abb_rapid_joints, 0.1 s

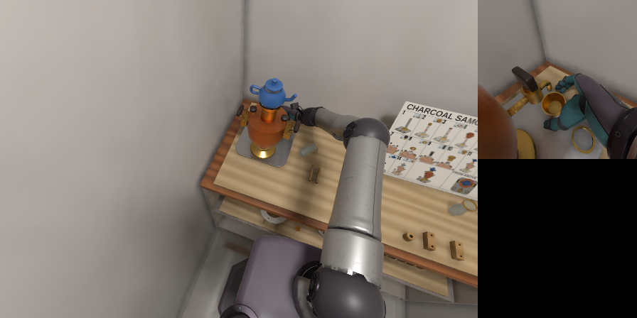R joints 0 86 20 47 51 36 -51, 707 266 49, -28 59 -75, 92 40 -3, 74, tips 16 1 125, 23 90 125, 6 90 125, -10 40 59, -21 40 54. Torso joints 747. Base. Camera 7 178 857, 48 18 -86, 35 -94 0
MoveAbsJ [-0.1,86.4,19.6,46.6,51.4,36.0,-51.1], vmax, fine, tool0;
g_MoveTo 74.0;
Set_thumb [15.6,1.3,124.7];
Set_index [23.4,90.3,125.5];
Set_middle [6.5,90.2,125.1];
Set_ring [-9.7,40.4,59.2];
Set_little [-21.5,39.5,53.5];
Set_torso [746.9];
Set_base [0.0,0.0,0.0];

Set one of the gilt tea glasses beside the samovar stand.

MoveAbsJ [0.0,86.1,19.5,46.8,51.4,36.2,-51.0], vmax, fine, tool0;
g_MoveTo 72.5;
Set_thumb [14.5,2.9,124.7];
Set_index [23.3,91.0,125.4];
Set_middle [6.5,90.7,125.0];
Set_ring [-9.7,41.4,64.2];
Set_little [-21.5,40.5,57.5];
Set_base [0.0,-0.1,0.0];
